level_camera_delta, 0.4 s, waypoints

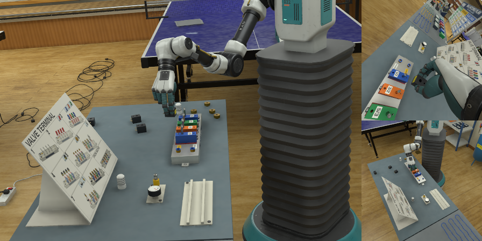R -92 641 1764, 0 100 -1, -19 -1 -98, 22, tips 17 28 124, 23 65 126, 6 64 125, -10 43 56, -22 42 51. Base. Camera 795, -3 36 93, 100 9 0

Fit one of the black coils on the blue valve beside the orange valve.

R501499500500500500485t504535485i498480493m499485493r500500500l501500501 B479467565
